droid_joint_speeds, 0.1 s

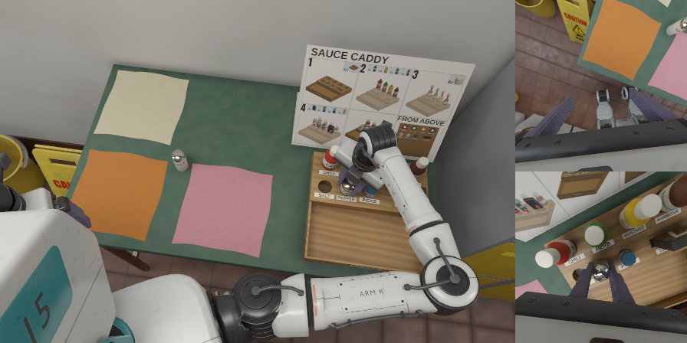R joints 68 111 -75 105 -84 83 -122, 260 -583 891, 0 0 -100, -89 -45 0, 35. L joints 113 36 -87 115 -66 96 -98, 355 113 1031, 0 0 -100, 0 -100 0, 128. Torso joints 323. Base. Camera 13 -212 1838, 36 -15 -92, -36 -93 1

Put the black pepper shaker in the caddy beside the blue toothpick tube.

[0.00, 0.00, 0.00, 0.01, -0.01, 0.00, 0.01, 0.60, 0.00, 0.00, 0.00, 0.00, 0.00, 0.00, 0.00, 0.00, 0.000, 0.000, 0.000, 0.00]
